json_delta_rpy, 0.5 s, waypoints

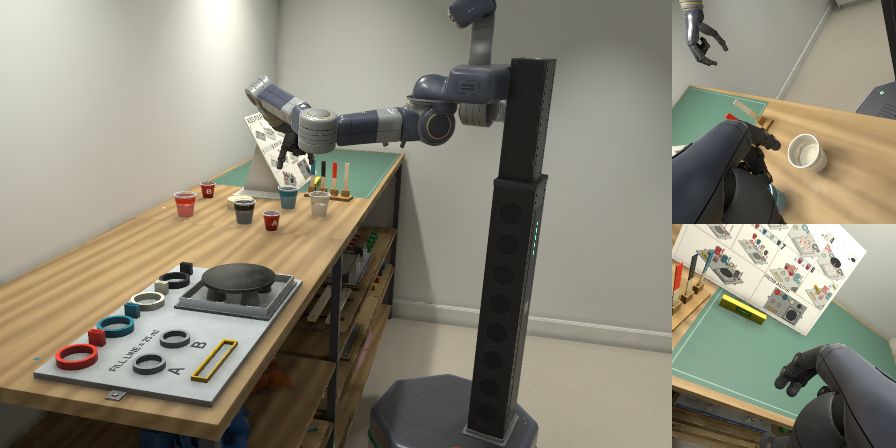R 402 -313 173, 0 0 -100, 100 8 0, 46, tips 15 16 124, 24 77 125, 6 77 125, -10 40 66, -21 39 59. L 486 200 172, 0 0 -100, 33 94 0, 70, tips 15 11 123, 16 -104 124, 6 -44 78, -10 -41 66, -21 -39 60. Base. Camera -474 1727 538, 45 -84 -29, -87 -48 4

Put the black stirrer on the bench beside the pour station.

{"right": {"position": {"x": 16.9, "y": 15.2, "z": -0.2}, "rotation": {"roll": 0.0, "pitch": 0.0, "yaw": 8.0}, "thumb": {"thumb_x": 0.1, "thumb_y": -0.1, "thumb_z": 0.1}, "ring": {"ring_x": 0.0, "ring_y": 0.0, "ring_z": 0.1}, "little": {"little_x": -0.5, "little_y": 0.0, "little_z": 0.3}}, "left": {"position": {"x": 6.0, "y": -26.9, "z": 0.7}, "rotation": {"roll": 0.0, "pitch": 0.1, "yaw": 1.5}, "grip": 0.48, "thumb": {"thumb_x": 0.0, "thumb_y": -15.1, "thumb_z": 1.7}, "index": {"index_x": -0.6, "index_y": 17.4, "index_z": 0.7}, "middle": {"middle_x": 0.0, "middle_y": 0.3, "middle_z": -3.8}, "ring": {"ring_x": -0.1, "ring_y": -0.2, "ring_z": 0.1}, "little": {"little_x": 0.2, "little_y": 0.0, "little_z": 0.1}}, "base": {"forward": 0.0, "left": 0.1, "turn_left": 0.0}}
